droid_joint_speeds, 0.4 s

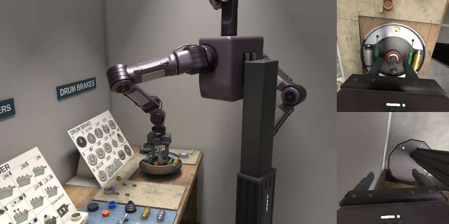R joints -56 1 1 91 0 -35 135, 27 -233 727, 0 -1 -100, -71 71 -1, 110. L joints 72 58 -116 121 -51 -28 83, 305 199 942, 5 -8 -100, -87 -49 0, 57. Torso joints 924. Base. Camera -675 1167 1502, 67 -70 -24, -73 -68 -2

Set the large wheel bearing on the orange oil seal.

[0.00, 0.00, 0.00, 0.00, 0.00, 0.00, 0.00, 0.00, 0.28, 0.18, 0.22, 0.36, -0.50, 0.20, 0.32, 0.44, 0.000, 0.000, 0.000, 0.000]
